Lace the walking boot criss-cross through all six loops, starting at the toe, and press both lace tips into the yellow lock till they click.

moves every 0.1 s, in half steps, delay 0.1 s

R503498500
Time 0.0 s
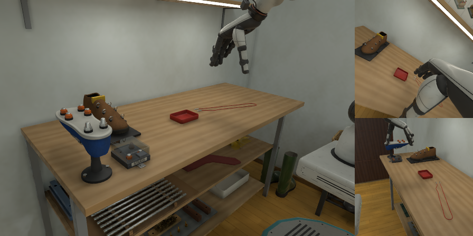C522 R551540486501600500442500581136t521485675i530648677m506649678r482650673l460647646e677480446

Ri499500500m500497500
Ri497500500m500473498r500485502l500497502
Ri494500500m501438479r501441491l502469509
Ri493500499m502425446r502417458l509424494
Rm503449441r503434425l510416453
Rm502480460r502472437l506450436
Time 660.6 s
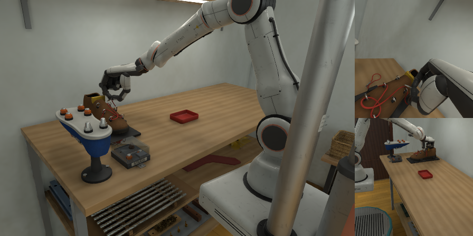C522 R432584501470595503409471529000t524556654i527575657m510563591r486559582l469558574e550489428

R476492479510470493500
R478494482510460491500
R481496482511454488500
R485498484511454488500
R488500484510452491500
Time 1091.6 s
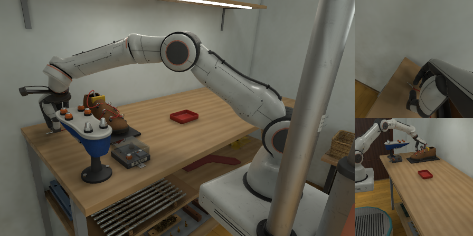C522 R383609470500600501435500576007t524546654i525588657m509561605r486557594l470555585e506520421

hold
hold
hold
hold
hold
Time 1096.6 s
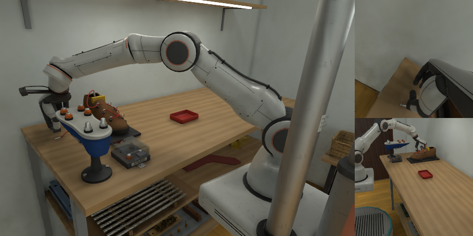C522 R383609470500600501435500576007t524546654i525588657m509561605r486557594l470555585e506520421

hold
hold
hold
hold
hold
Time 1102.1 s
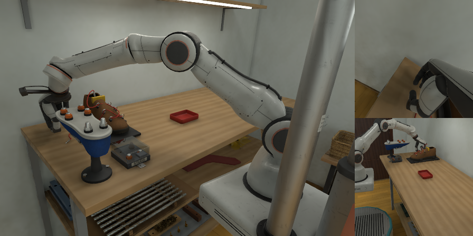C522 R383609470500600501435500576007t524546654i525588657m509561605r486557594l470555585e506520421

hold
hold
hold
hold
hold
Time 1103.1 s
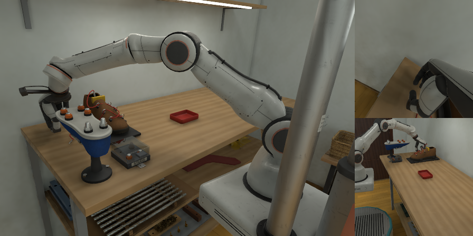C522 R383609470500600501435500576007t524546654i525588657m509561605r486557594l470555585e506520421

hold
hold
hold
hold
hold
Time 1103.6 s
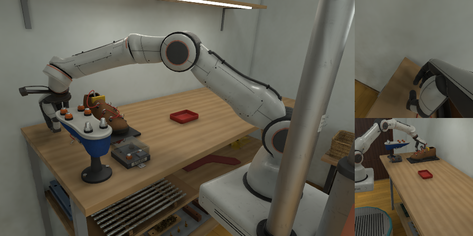C522 R383609470500600501435500576007t524546654i525588657m509561605r486557594l470555585e506520421

hold
hold
hold
hold
hold
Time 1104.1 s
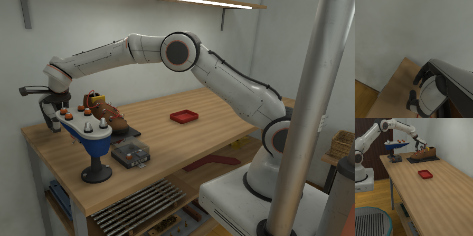C522 R383609470500600501435500576007t524546654i525588657m509561605r486557594l470555585e506520421

hold
R506496500500492500500t500497500i499503500
R506494500501484501500
R507492502501474501500
R510492502500464500500
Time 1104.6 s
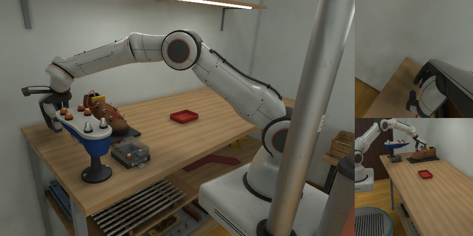C522 R383609469500600501429499570011t524543654i524591657m509562606r486557594l470555585e508518422

R510490505497456500500
R510488505497454500500
R511488506499454501500
R511488503499454501500
R511488506499454501500
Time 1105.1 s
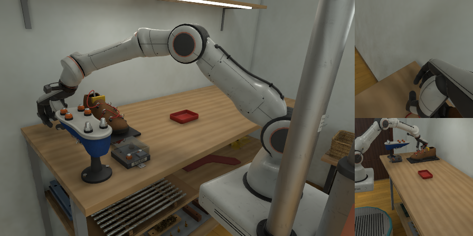C522 R385607470501600502406500535012t524543654i524591657m509562606r486557594l470555585e512515427

R511490503499452501500
R515490502496450501500
R520490498497450500500
R531494493497452500500
R540500488497454497500
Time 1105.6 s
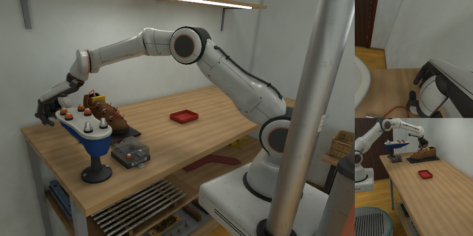C522 R389605471501600502401501489012t524543654i524591657m509562606r486557594l470555585e513518434

R546500485499454496500
R552502483499452496500
R552502483499454496500
R548502484497458494500
R535502488497468494500
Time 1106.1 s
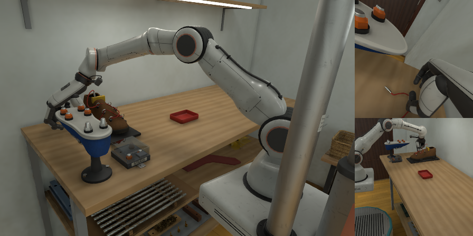C522 R401606466502600504414504448012t524543654i524591657m509562606r486557594l470555585e514517436

R524502491499478496500
R514500495
hold
R504496499
hold
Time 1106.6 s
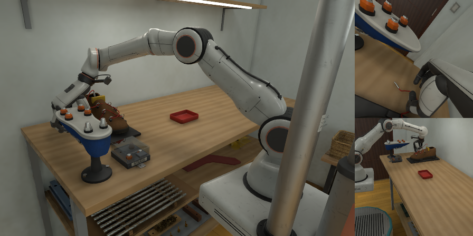C522 R405607465503600504422505437012t524543654i524591657m509562606r486557594l470555585e514518437

hold
hold
hold
hold
hold
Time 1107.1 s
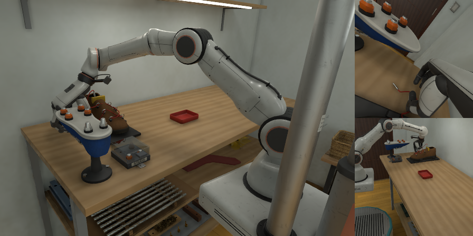C522 R406607465504600504422505438012t524543654i524591657m509562606r486557594l470555585e514518437

hold
hold
hold
hold
hold
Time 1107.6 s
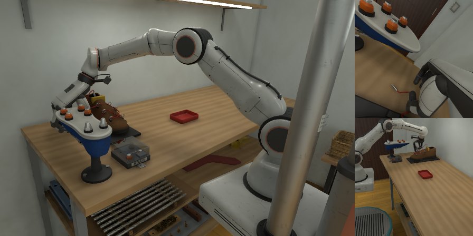C522 R406607465504600504422505438012t524543654i524591657m509562606r486557594l470555585e514518437

hold
hold
hold
hold
hold
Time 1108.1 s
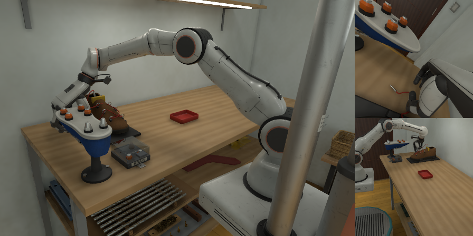C522 R406607465504600504422505438012t524543654i524591657m509562606r486557594l470555585e514518437

hold
hold
hold
hold
hold
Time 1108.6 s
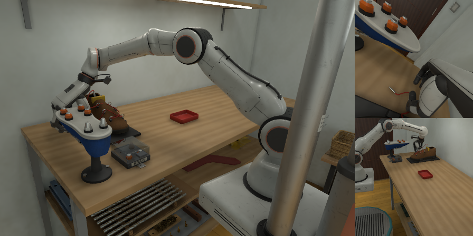C522 R406607465504600504422505438012t524543654i524591657m509562606r486557594l470555585e514518437

hold
hold
hold
hold
hold
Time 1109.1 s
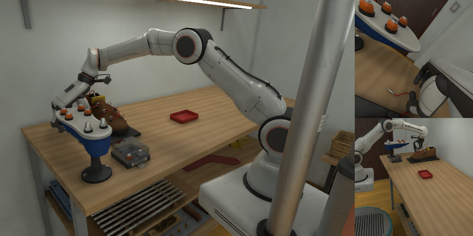C522 R406607465504600504422505438012t524543654i524591657m509562606r486557594l470555585e514518437

hold
hold
hold
hold
hold
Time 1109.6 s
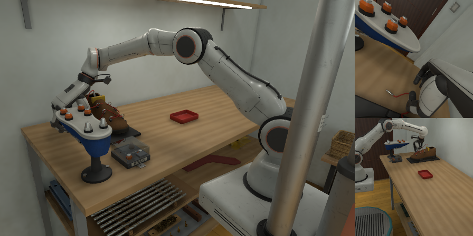C522 R406607465504600504422505438012t524543654i524591657m509562606r486557594l470555585e514518437

hold
hold
hold
hold
hold
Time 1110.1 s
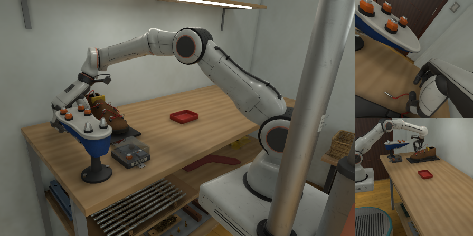C522 R406607465504600504422505438012t524543654i524591657m509562606r486557594l470555585e514518437

hold
hold
hold
hold
hold
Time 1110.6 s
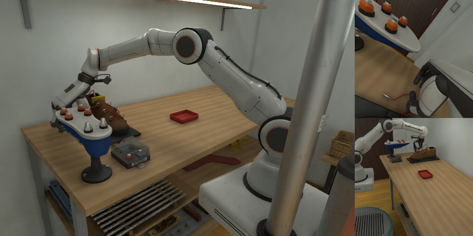C522 R406607465504600504422505438012t524543654i524591657m509562606r486557594l470555585e514518437

hold
hold
hold
hold
hold
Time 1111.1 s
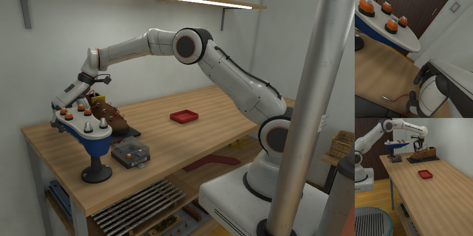C522 R406607465504600504422505438012t524543654i524591657m509562606r486557594l470555585e514518437

hold
hold
hold
hold
hold
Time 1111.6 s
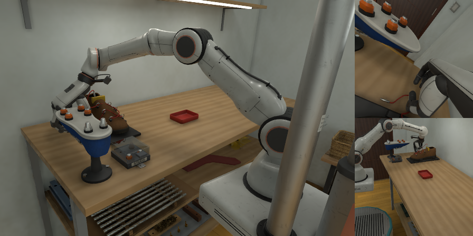C522 R406607465504600504422505438012t524543654i524591657m509562606r486557594l470555585e514518437

hold
hold
hold
hold
hold
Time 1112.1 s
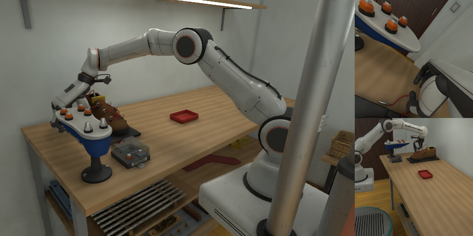C522 R406607465504600504422505438012t524543654i524591657m509562606r486557594l470555585e514518437

hold
hold
hold
hold
hold
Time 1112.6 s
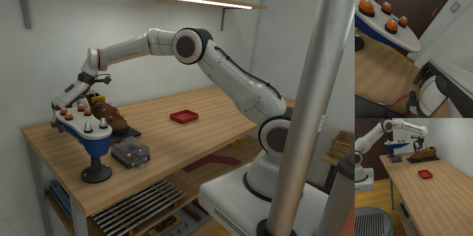C522 R406607465504600504422505438012t524543654i524591657m509562606r486557594l470555585e514518437

hold
hold
hold
hold
hold
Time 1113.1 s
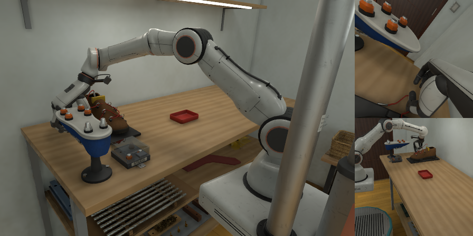C522 R406607465504600504422505438012t524543654i524591657m509562606r486557594l470555585e514518437

hold
hold
hold
hold
hold
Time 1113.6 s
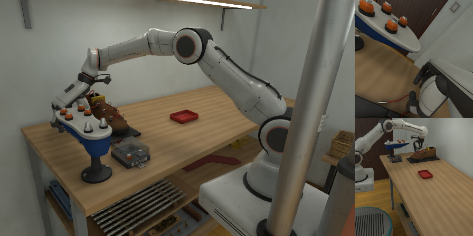C522 R406607465504600504422505438012t524543654i524591657m509562606r486557594l470555585e514518437

hold
hold
hold
hold
hold
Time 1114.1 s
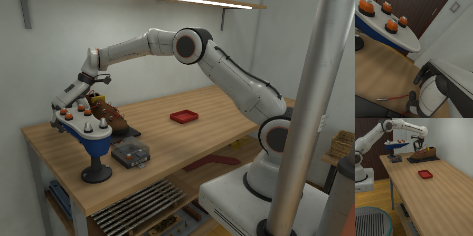C522 R406607465504600504422505438012t524543654i524591657m509562606r486557594l470555585e514518437

hold
hold
hold
hold
hold
